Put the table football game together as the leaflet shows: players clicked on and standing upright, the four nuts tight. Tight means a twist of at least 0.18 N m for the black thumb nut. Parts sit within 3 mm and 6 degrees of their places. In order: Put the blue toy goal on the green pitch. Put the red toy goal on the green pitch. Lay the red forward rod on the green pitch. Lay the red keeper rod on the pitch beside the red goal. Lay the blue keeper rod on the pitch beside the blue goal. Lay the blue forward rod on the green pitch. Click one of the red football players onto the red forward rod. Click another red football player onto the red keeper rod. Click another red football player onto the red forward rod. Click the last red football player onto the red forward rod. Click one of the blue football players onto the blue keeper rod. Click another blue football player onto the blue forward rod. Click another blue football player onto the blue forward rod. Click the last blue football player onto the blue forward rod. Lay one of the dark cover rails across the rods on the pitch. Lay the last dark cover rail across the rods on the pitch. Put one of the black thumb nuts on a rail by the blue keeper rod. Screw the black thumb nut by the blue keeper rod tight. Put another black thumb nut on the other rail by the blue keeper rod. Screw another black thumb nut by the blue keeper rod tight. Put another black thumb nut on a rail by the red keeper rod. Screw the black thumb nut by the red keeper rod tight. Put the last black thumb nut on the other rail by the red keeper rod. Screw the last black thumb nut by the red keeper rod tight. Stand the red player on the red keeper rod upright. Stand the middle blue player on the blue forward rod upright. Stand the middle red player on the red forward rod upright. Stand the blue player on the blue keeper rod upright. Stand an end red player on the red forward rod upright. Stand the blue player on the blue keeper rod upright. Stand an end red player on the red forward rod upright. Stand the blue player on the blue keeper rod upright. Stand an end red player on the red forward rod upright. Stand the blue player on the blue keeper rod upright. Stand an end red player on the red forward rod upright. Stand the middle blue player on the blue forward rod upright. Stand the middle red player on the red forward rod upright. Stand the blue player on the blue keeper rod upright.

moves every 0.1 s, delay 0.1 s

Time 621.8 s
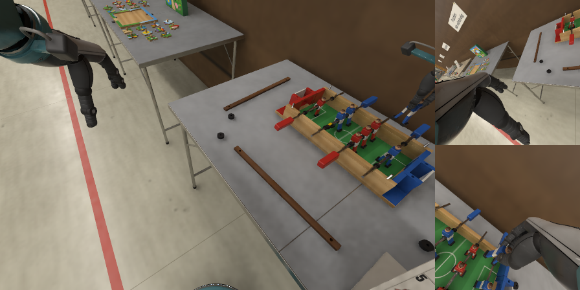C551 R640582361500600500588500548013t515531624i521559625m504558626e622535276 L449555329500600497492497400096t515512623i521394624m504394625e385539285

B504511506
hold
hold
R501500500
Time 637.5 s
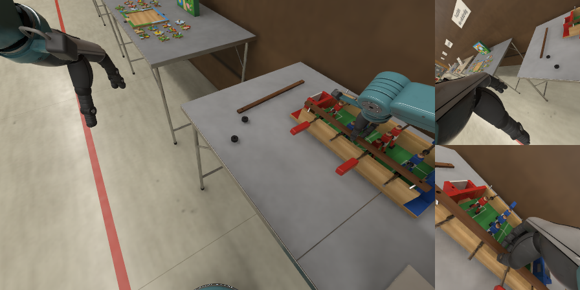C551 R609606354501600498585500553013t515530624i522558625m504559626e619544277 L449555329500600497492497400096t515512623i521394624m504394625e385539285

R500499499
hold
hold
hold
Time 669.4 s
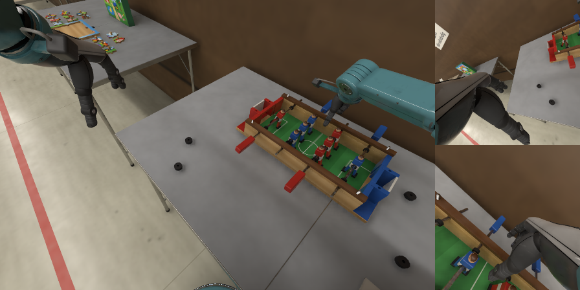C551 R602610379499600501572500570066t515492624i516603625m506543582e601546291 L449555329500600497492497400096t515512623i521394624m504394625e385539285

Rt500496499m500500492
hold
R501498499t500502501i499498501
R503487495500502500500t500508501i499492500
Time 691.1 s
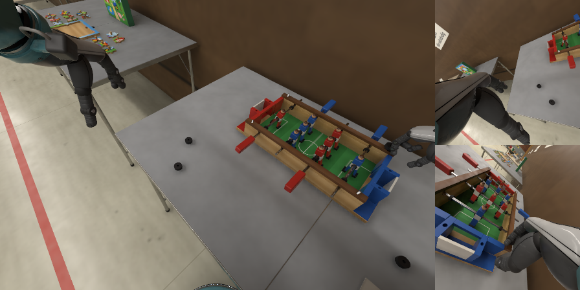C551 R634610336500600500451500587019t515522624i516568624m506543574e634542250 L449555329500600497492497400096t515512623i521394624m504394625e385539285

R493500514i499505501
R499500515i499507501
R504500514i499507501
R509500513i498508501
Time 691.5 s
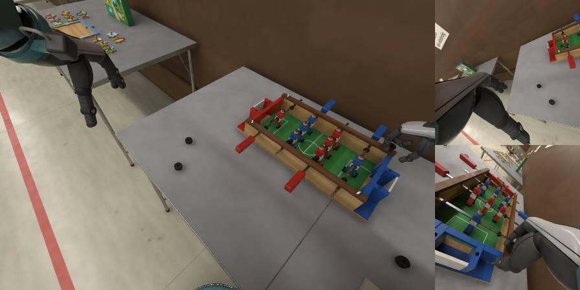C551 R632609342500600500451500587021t515522624i516572625m506543574e633543255 L449555329500600497492497400096t515512623i521394624m504394625e385539285

R513500509
R514500504
R512500499i499499500
R512500495i500497500
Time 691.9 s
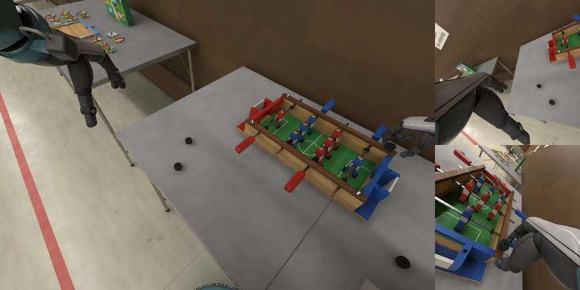C551 R637609344500600500451500587024t515522624i514578626m506543574e631544259 L449555329500600497492497400096t515512623i521394624m504394625e385539285

R510500492
R507500489i501495499
R505500485i501494499
R499500484i501493499
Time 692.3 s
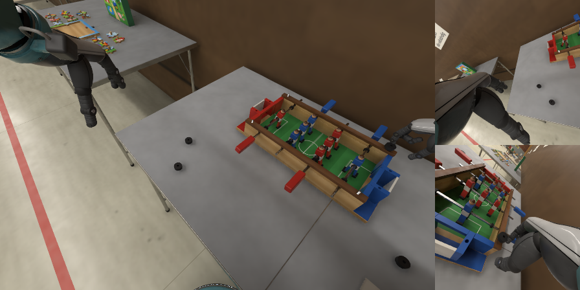C551 R641609340500600500451500587023t515522624i514576625m506543574e632544255 L449555329500600497492497400096t515512623i521394624m504394625e385539285

R493500484i502493499
R487501489
R484501496i501499500
R485500503i500502501
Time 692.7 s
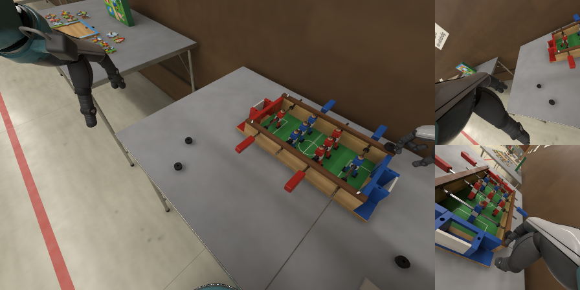C551 R636610335500600500451500587020t515522624i516570625m506543574e635542249 L449555329500600497492497400096t515512623i521394624m504394625e385539285

R488500508e498497506
R491499512
R493500514i499505500
R498500515i498506501
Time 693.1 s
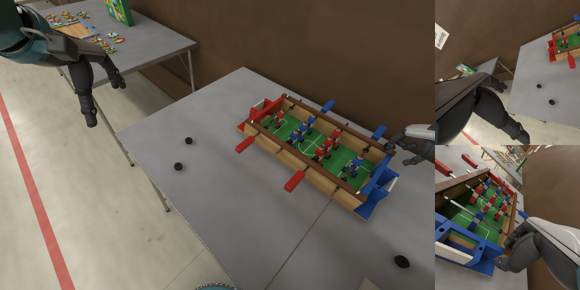C551 R632610339500600500451500587019t515522624i516568625m506543574e634542253 L449555329500600497492497400096t515512623i521394624m504394625e385539285

R503500514i498507501
R509499513i498507501
R513500509i498504500
R514500504
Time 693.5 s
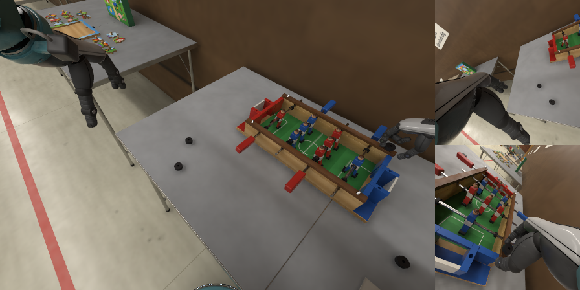C551 R634610344500600500451500587023t515522624i515576626m506543574e631544258 L449555329500600497492497400096t515512623i521394624m504394625e385539285

R512500500i499499499
R501500501i500497499
R487501505500499500500i501496500
R485501506500489500500i501496500
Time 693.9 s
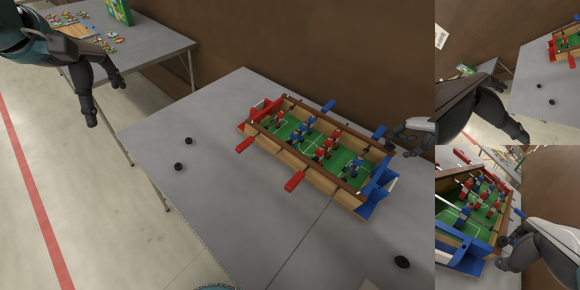C551 R636610345500600500451500587023t515522624i514576625m506543574e630544259 L449555329500600497492497400096t515512623i521394624m504394625e385539285

R493501504500477500500
R499501501500479500500
hold
hold
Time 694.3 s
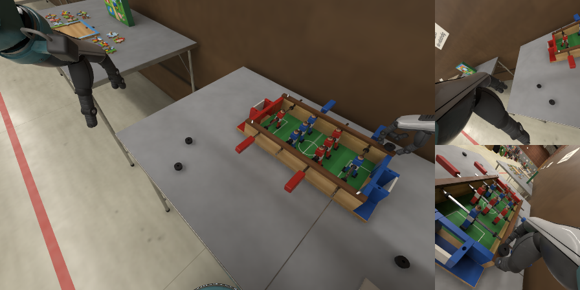C551 R633610346500600500431500573021t515522624i515573625m506543574e626547267 L449555329500600497492497400096t515512623i521394624m504394625e385539285

hold
hold
Rt500501500i500499500
Rt500504500i500495500
hold
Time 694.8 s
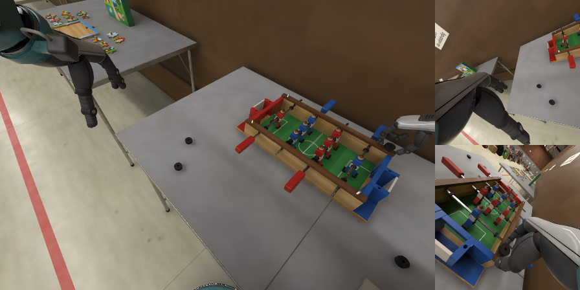C551 R633610346500600500431500573018t515524624i515570625m506543574e626547267 L449555329500600497492497400096t515512623i521394624m504394625e385539285

Rt500504500i500495500
Rt500504500i500495500
Rt500504500i501500500
R500500500t499504500i500501500
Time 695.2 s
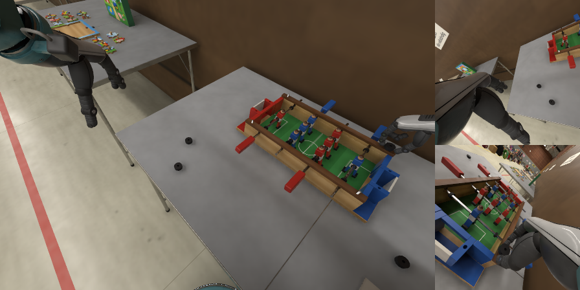C551 R633610346500600500431500573013t515528624i515569626m506543574e626547267 L449555329500600497492497400096t515512623i521394624m504394625e385539285

Rt500501499i501496499
Rt501511497i502484496m500500498
Rt502522493i503475492m500500497
Rt503527490i504472489m500500497
R501500500500512500500m500500497
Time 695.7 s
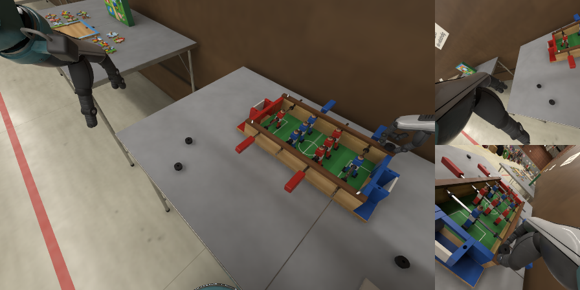C551 R633610346500600500433500574009t516530624i515565625m507543571e626547267 L449555329500600497492497400096t515512623i521394624m504394625e385539285

R501500500499527500500t503527490m500500497e516489474
R500500499500535500500m500500497
R500500499500537500500m500500497
R500500499500535500500
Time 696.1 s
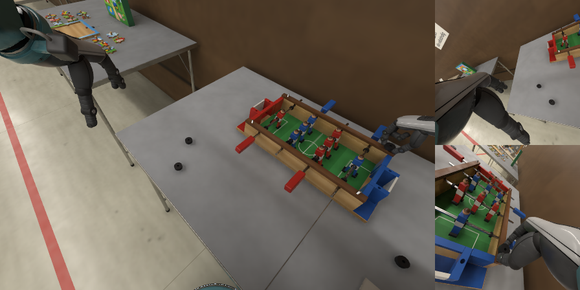C551 R633610346500600499476501597009t516530624i515565625m507543567e632542256 L449555329500600497492497400096t515512623i521394624m504394625e385539285

R500500499501533500500m500500497
R499500499501533500500
R499500499500533500500
R500500499500534500500t501526489m500501498
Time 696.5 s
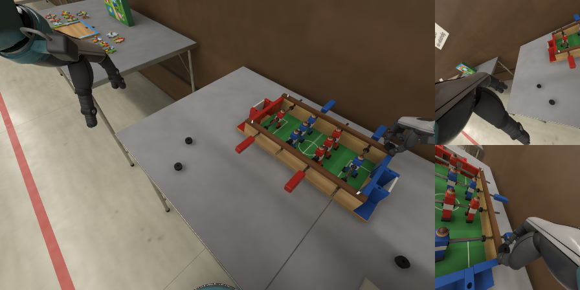C551 R633610346500600499517501599009t516531624i515565625m507543565e634539253 L449555329500600497492497400096t515512623i521394624m504394625e385539285

R500500499500536500500
R500500499500537500500
R500500500500537500500
R500500500500537499500
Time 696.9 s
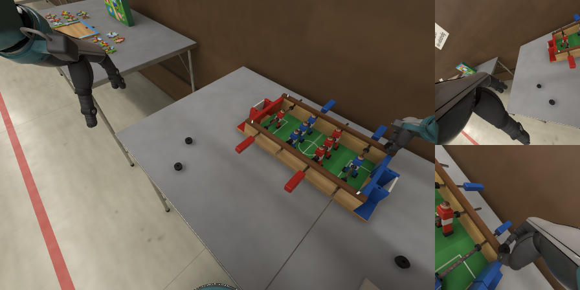C551 R632610346499600500564500577009t515531624i515565625m507544563e632540258 L449555329500600497492497400096t515512623i521394624m504394625e385539285

R500500499499537499500
R500499499499537500500t502520493i504477492m500501499
R500500499499537500500t501514496i503483495
R500500500500537500500i502483495
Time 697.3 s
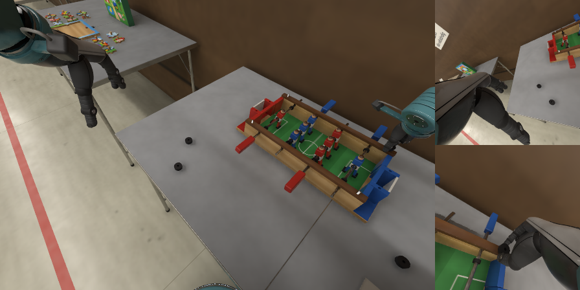C551 R633610346499600500595501533010t515530624i517565625m507545562e626543268 L449555329500600497492497400096t515512623i521394624m504394625e385539285

R500500500500537500500t500511497i500487496e478503530
R500500499499537500500t501513496i501486496
R500500499499536499500i501487496
R500500500499536499500e469504529
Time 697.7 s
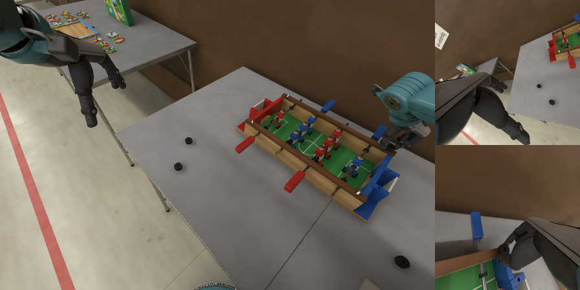C551 R633610346500600500596500473011t516529624i516565625m507545562e616545280 L449555329500600497492497400096t515512623i521394624m504394625e385539285

R500500500500537500500t500513497i501488497
R500499500500531500500t500515496i502486496
R500500499500517500500t501518494i503482494
R500500499t501521493i503480493
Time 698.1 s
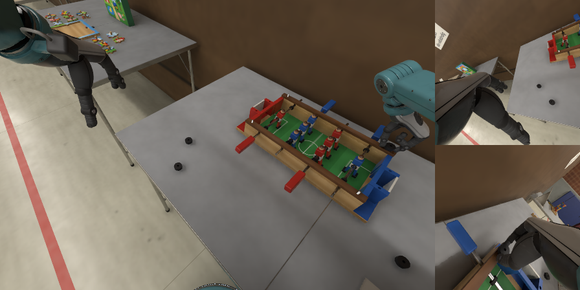C551 R633610346499600500581501441011t516529624i516565625m507545562e603546290 L449555329500600497492497400096t515512623i521394624m504394625e385539285

Rt501524492i503477492
Rt501526490i503475490
Rt501523492i504477492
Rt500510497i502490497
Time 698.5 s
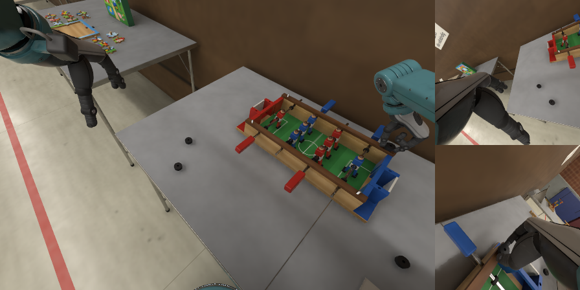C551 R633610346499600500580501440010t516530624i516564625m507545562e603546290 L449555329500600497492497400096t515512623i521394624m504394625e385539285

R499499500500498500500t500499500i501500500
R500499501500496500500i500501500
R500499501500494500500t499498500i500501500
R500499501500482499500t499498500i500502500
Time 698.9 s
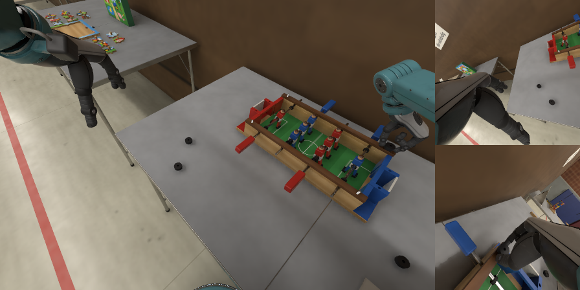C551 R632610346500600500584500446014t516528624i516567626m507545562e604546289 L449555329500600497492497400096t515512623i521394624m504394625e385539285

R501500500500468500500t500496500i500503500
R501500499500458500500t500497500i500503500e539489467
R501500499500453500500t500497500i500502500m500499503
R500500500500451501500t499498500m500498507
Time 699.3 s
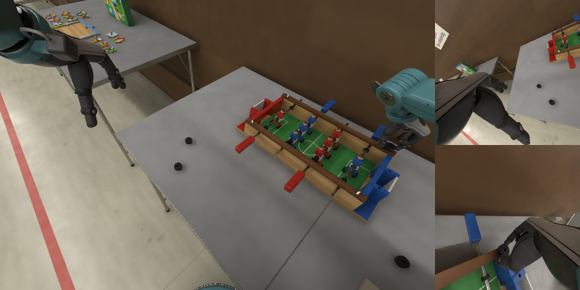C551 R633610346501600499600500506019t516524624i516570626m507545564e619543277 L449555329500600497492497400096t515512623i521394624m504394625e385539285

R500500500500450501500m500498507
R500500500500450501500m500499507
R500500500500450501500m500500505e521493464
R500500500501451501500
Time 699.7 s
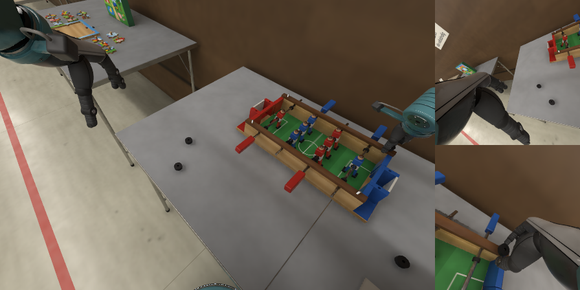C551 R632610346500600499576501565019t516523624i516571626m507543572e630540262 L449555329500600497492497400096t515512623i521394624m504394625e385539285

R500500500501452501500m499501502
R501500500501455501500
R502499501501461501500m500500501
R502499502501466500500i499500500
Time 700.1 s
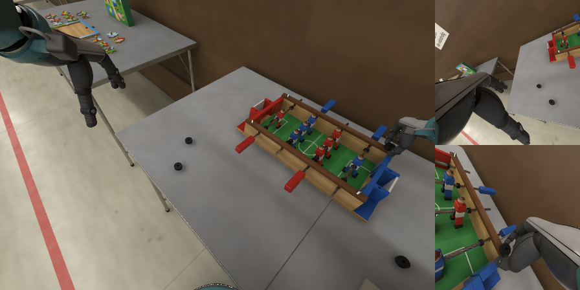C551 R632610345500600499522501598019t516523624i516571626m506544574e634539253 L449555329500600497492497400096t515512623i521394624m504394625e385539285

R502499502500468500500
R501499501500468500500
R500499501500468500500
R500500501500466500500
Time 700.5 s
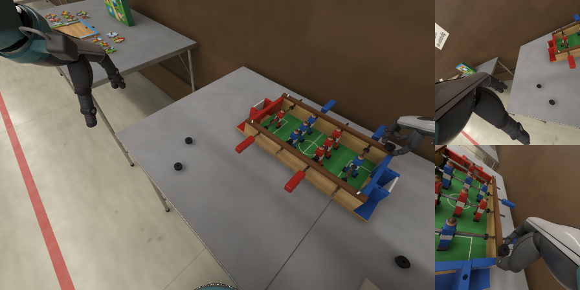C551 R633610346501600499476501597019t516523624i515571626m506543574e633541255 L449555329500600497492497400096t515512623i521394624m504394625e385539285

R500500500500461500500e486518525
R500500500501459501500
R499501499501473501500
hold
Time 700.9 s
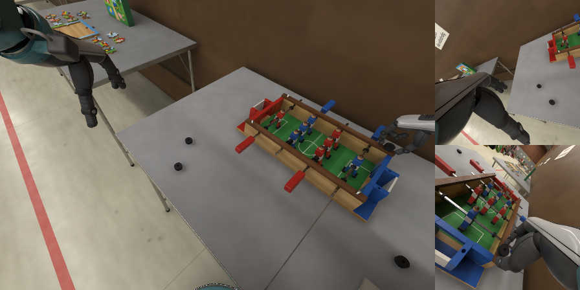C551 R633610346500600500431499573019t516523624i515571626m506543574e626548266 L449555329500600497492497400096t515512623i521394624m504394625e385539285

R500500500499498499500
hold
hold
R501500500
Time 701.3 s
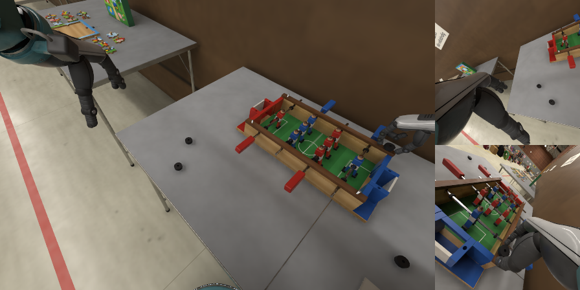C551 R633610346500600499431500572019t516523624i515571626m506543574e625548267 L449555329500600497492497400096t515512623i521394624m504394625e385539285

hold
Rt499504500i500494500
hold
Rt500504500i500494500
Rt500504500i500494500
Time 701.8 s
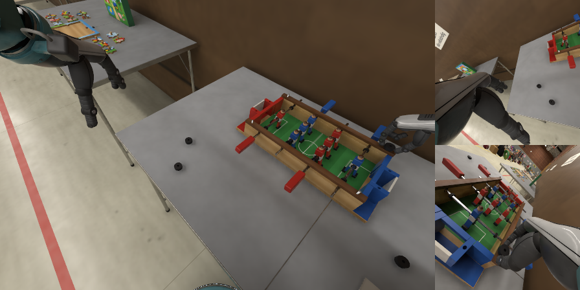C551 R633610346500600499431501572013t515527624i515566626m506543574e625548268 L449555329500600497492497400096t515512623i521394624m504394625e385539285

Ri501494498
Rt502514496i503484495m500500498
Rt503524492i505475490m500500497
Rt503527490i505473489m500500497
R501500500500508500500t503527490i503472488m500500497
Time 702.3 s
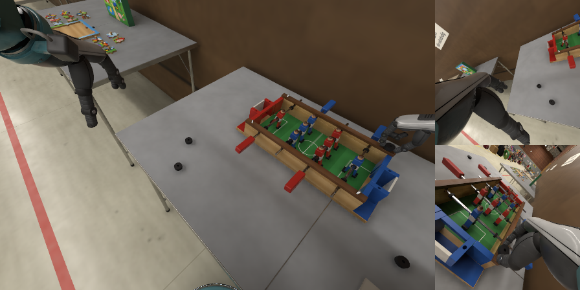C551 R633610346500600499431501572010t515529624i516564625m507543571e625548267 L449555329500600497492497400096t515512623i521394624m504394625e385539285

R502501500500523499500m500500497
R502501499500533499500m500500497
R501501499501537500500m500500497
R500501499501537500500
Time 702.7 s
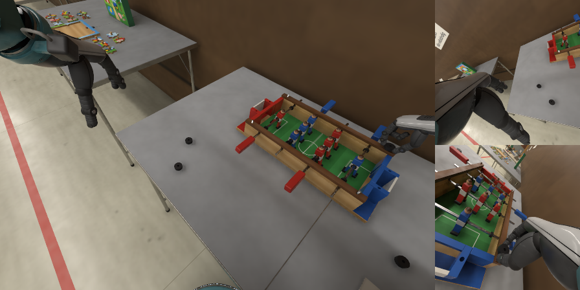C551 R633610346501600499472501596009t516529624i518564625m507544567e632545257 L449555329500600497492497400096t515512623i521394624m504394625e385539285

R500501499500535500500m500500497
R500501499500534500500e504489493
R500501499500534500500m500500497
R500501499500535500500
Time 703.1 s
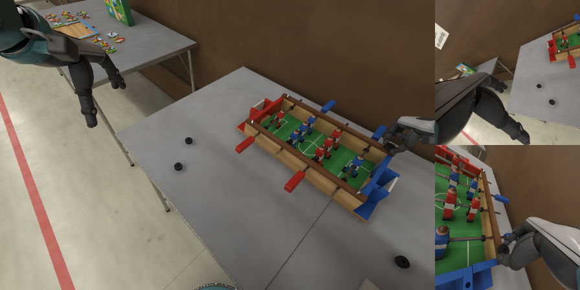C551 R633610346501600499515501599009t515530624i518564625m507544564e634541253 L449555329500600497492497400096t515512623i521394624m504394625e385539285

R500501499500536500500
R500501499500537500500t504526490m500501499
R500501500500538499500
R500501500500538499500
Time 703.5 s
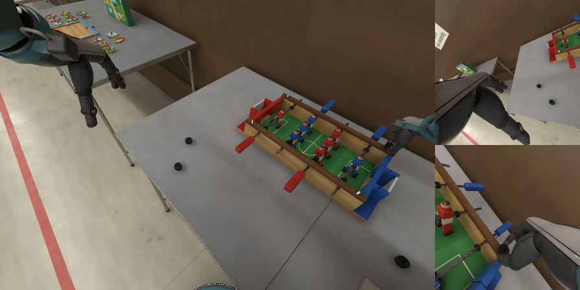C551 R633610346500600500563500577010t516529624i518564625m507544563e632542257 L449555329500600497492497400096t515512623i521394624m504394625e385539285

R500501500500537500500
R500501500499537500500e485502528
R499501500499537500500
R499500500499537499500
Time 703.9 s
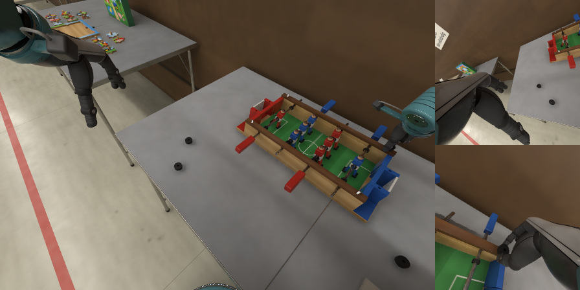C551 R633610346500600500594500534010t516529624i518564625m507545563e626544268 L449555329500600497492497400096t515512623i521394624m504394625e385539285

R500501500499537500500
R500501500500537500500
R500500500500537500500
R500500501499536500500
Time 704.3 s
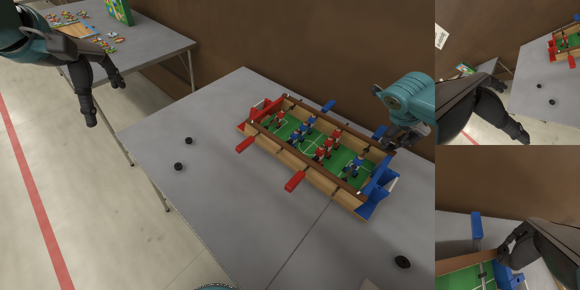C551 R633610346499600499596501473010t516529624i518563625m507545563e616547280 L449555329500600497492497400096t515512623i521394624m504394625e385539285

R500501501499536499500
R500501500500532499500
R500500500500519500500t505527490
R500500500500506500500
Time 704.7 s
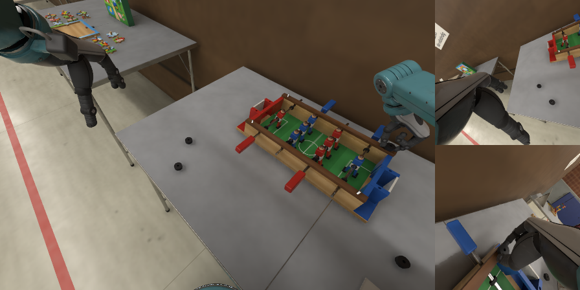C551 R633610346499600499581500441010t516529624i518563625m507545563e602548290 L449555329500600497492497400096t515512623i521394624m504394625e385539285

hold
hold
Rt504525491i503473489
R499501501500499499500t502513497i501487496
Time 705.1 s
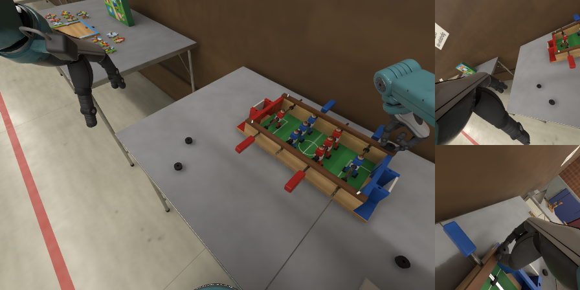C551 R633610346500600499580500441010t518529624i515563625m507545563e602548290 L449555329500600497492497400096t515512623i521394624m504394625e385539285

R498501501501498499500t499500500i501500500
R499501501501497500500t498499500i501501500
R500501501500493500500t498498500i501500500e508496495
R500500501500480500500t499497500i501500500
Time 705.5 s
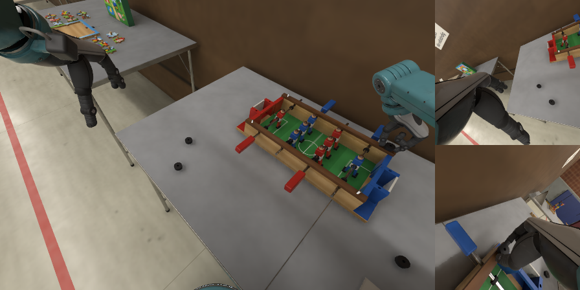C551 R632610346501600500586499448013t516528624i516567626m507545563e604548289 L449555329500600497492497400096t515512623i521394624m504394625e385539285

R500500501500467500500t500496500i502502500
R500500499500458501500t500495500i501504499m500499505
R500500500500453501500t499497500i499504499m500499506
R500500500500451500500m500500507
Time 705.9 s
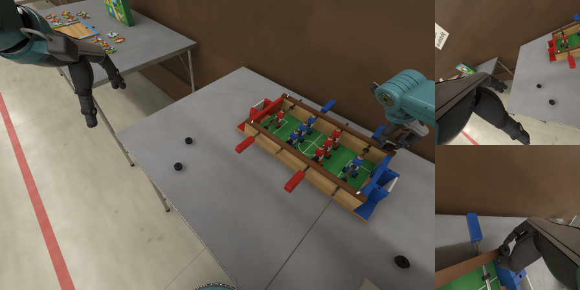C551 R632610347501600500600499509019t516523624i517571625m507543568e619546276 L449555329500600497492497400096t515512623i521394624m504394625e385539285

R500500499500451500500i498500500m500500506e529490462
R500500499500451501500m500500505
R501500500500450501500
R501500500500451501500
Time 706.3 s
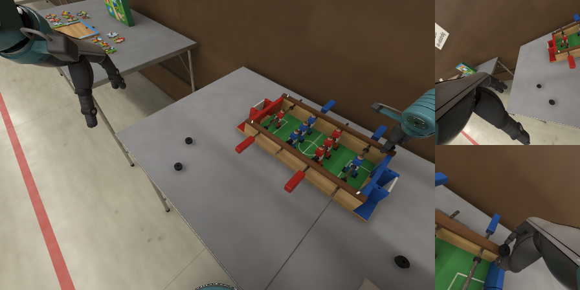C551 R632611346501600499569500573020t516523624i515571625m507543573e630543261 L449555329500600497492497400096t515512623i521394624m504394625e385539285

R501499500501452501500
R501499501501455501500e507492485
R501500501500461501500
R502499501501466501500
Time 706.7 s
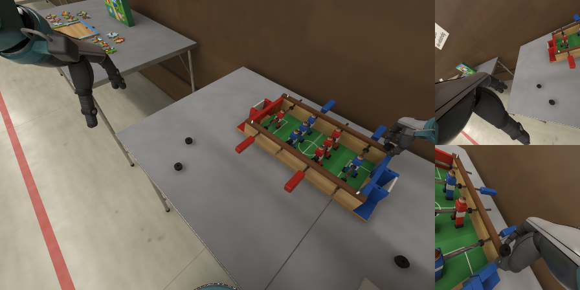C551 R632611346500600499520501598020t515523624i515571625m507543574e633541254 L449555329500600497492497400096t515512623i521394624m504394625e385539285

R502500501501467501500
R502499501500467500500
R500499501500467500500
R500499501500464500500e490519517
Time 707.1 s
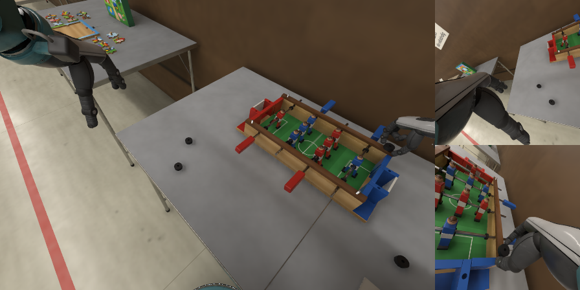C551 R633610346500600499466501594020t515523624i515571625m507543574e632543256 L449555329500600497492497400096t515512623i521394624m504394625e385539285

R500500501500460500500
R499502500500463500500
R498500500501477500500
hold
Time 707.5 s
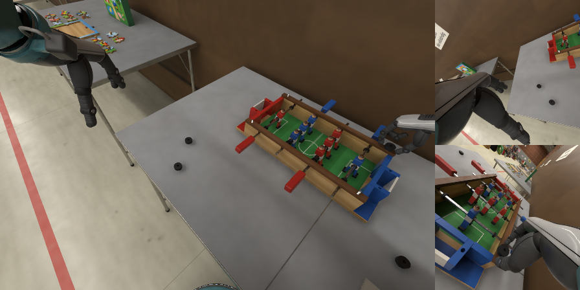C551 R632610346499600500431499572020t515523624i515571625m507543574e626549267 L449555329500600497492497400096t515512623i521394624m504394625e385538285

hold
R501500500
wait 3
Rt500504500i500496500
hold
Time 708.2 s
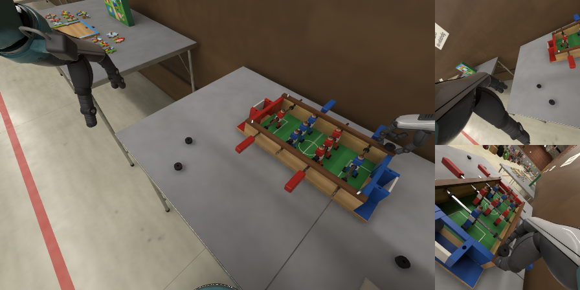C551 R633610346500600500431500572019t516523624i515571625m507543574e625549267 L449555329500600497492497400096t515512623i521394624m504394625e385539285

Rt500504500i500496500
Rt500501500i500496500
Rt499499500i500496500
Ri500498500
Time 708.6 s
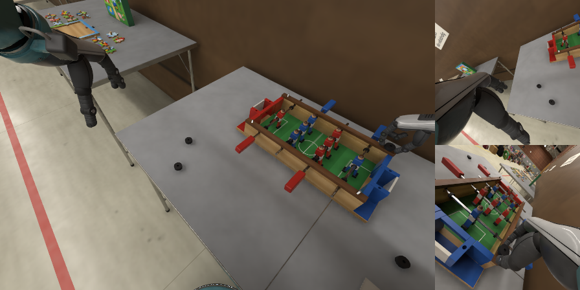C551 R633610346500600500431500572015t515525624i515565626m507543574e625549267 L449555329500600497492497400096t515512623i521394624m504394625e385539285

Rt500508498i501493498
Rt502519495i503483494m500500497
Rt503528490i505474489
Rm500500497
R500500500500511500500m500500497
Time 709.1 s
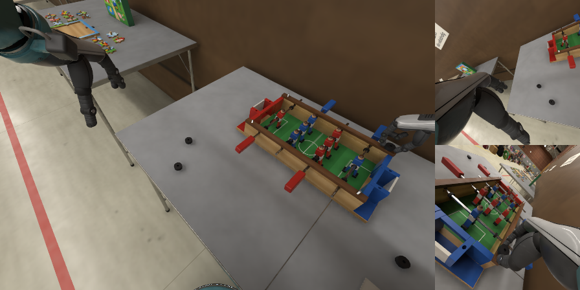C551 R633610346500600500431500572005t511531623i529558624m507544571e625549267 L449555329500600497492497400096t515512623i521394624m504394625e385539285

R500499499500525500500t508524491m500500497
R500498499500534500500t508522492i488486493m500500497
R500498500500537500500m500500497
R501498501501537500500i492481492m500500497
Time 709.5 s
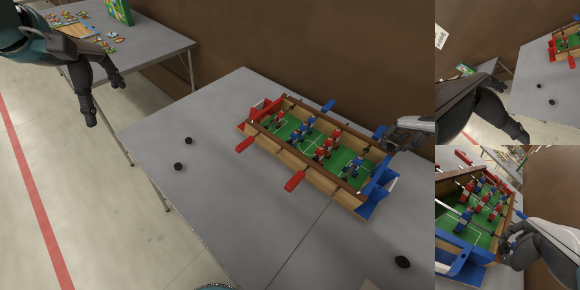C551 R632610346500600499461501592006t508532622i523561624m507544567e632546256 L449555329500600497492497400096t515512623i521394624m504394625e385539285

R504499501501536500500t507523492i500476490m500500497
R504500500500535500500
R504500500500536499500t502524491i502475489m500501498
R504500500500537499500
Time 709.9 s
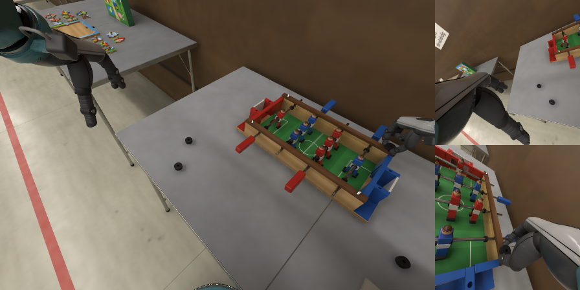C551 R632610346499600499518501598009t512530623i515563625m507544564e634543252 L449555329500600497492497400096t515512623i521394624m504394625e385539285

R505499499500537499500t500524491
R506499498500538499500t500524491i505474489e495501513
R506499498500538499500e493501516
R506499497499538498500t501523492
